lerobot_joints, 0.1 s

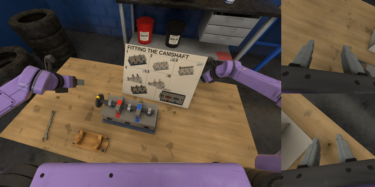R joints 97 65 63 81 101 49 -46, 621 -377 43, 42 32 -85, 61 -79 0, 38. L joints 148 94 36 135 41 81 24, 481 330 176, 62 0 -79, 0 -100 0, 61. Torso joints 746. Base. Head 0 56. Camera 121 0 610, 56 0 -83, 0 -100 0
{"right_j1.pos": 97.2, "right_j2.pos": 64.5, "right_j3.pos": 63.3, "right_j4.pos": 81.2, "right_j5.pos": 101.5, "right_j6.pos": 48.8, "right_j7.pos": -45.6, "right_grip.pos": 40, "left_j1.pos": 148.2, "left_j2.pos": 93.9, "left_j3.pos": 36.5, "left_j4.pos": 135.3, "left_j5.pos": 41.0, "left_j6.pos": 80.7, "left_j7.pos": 24.0, "left_grip.pos": 65, "t1.pos": 746.3, "forward.pos": 0.0, "left.pos": 0.0, "turn_left.pos": 0.0, "pan.pos": 0.0, "tilt.pos": 56.0}

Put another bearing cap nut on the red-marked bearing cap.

{"right_j1.pos": 96.1, "right_j2.pos": 64.1, "right_j3.pos": 63.5, "right_j4.pos": 80.5, "right_j5.pos": 102.3, "right_j6.pos": 48.1, "right_j7.pos": -46.6, "right_grip.pos": 32, "left_j1.pos": 148.2, "left_j2.pos": 93.9, "left_j3.pos": 36.5, "left_j4.pos": 135.3, "left_j5.pos": 41.0, "left_j6.pos": 80.7, "left_j7.pos": 24.0, "left_grip.pos": 65, "t1.pos": 746.3, "forward.pos": 0.1, "left.pos": 0.0, "turn_left.pos": 0.0, "pan.pos": 0.0, "tilt.pos": 56.0}
